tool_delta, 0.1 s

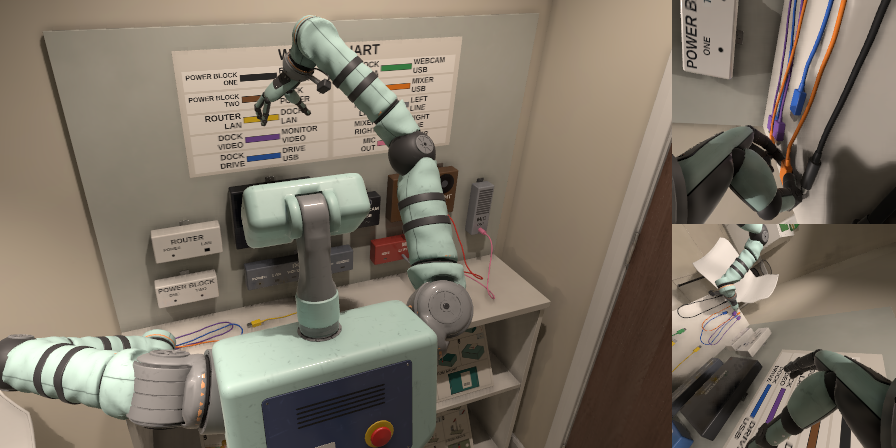R -110 316 1067, 12 85 52, -98 19 -7, 81, tips 13 -10 103, 18 89 104, 3 90 105. L -497 920 890, -51 85 -13, 30 4 -95, 5, tips 14 -26 90, 15 -51 91, 5 -37 55. Base. Camera 921, 0 48 88, 100 -1 0

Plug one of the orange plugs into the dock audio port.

R500500500t500500500i500500500 L492499487500500500495t502483492i504516491m500500499 B500500500
